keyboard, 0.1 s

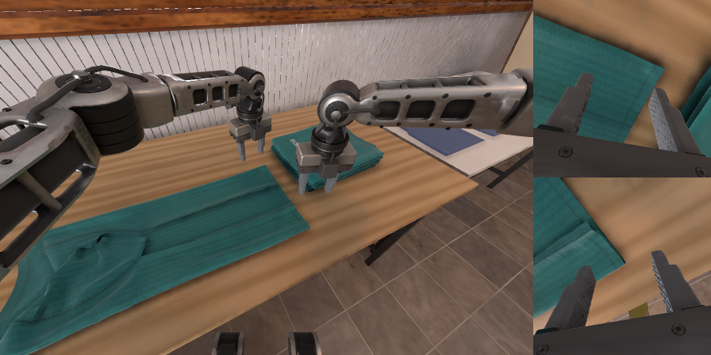R 120 336 300, 0 100 0, 100 0 6, 55. L -47 353 464, -3 100 6, 83 -1 56, 55. Base. Head 0 45. Camera 1255, 0 71 71, 100 0 0

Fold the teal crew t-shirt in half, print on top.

R> a6 f4 s3 q3 L> d5 f6 s1 k1 e1
